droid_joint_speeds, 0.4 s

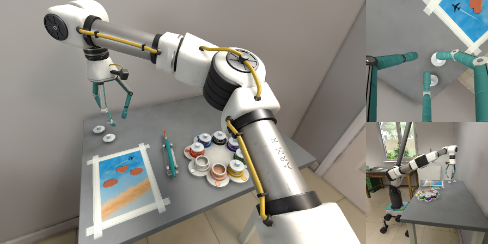R joints 137 16 -91 71 109 -102 -45, 772 -47 81, -1 0 -100, -19 98 0, 39, tips 0 -26 199, 22 13 199, -22 13 199. Torso joints 73. Base. Camera 246 -69 441, 72 -31 -62, -39 -92 1

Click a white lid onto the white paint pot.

[-0.17, -0.60, -0.03, -0.96, -0.16, 0.02, -0.38, 0.78, 0.000, 0.000, 0.000, 0.000, 0.000, 0.000, 0.000, 0.000, 0.000, 0.001, 0.000, 0.000, 0.000]
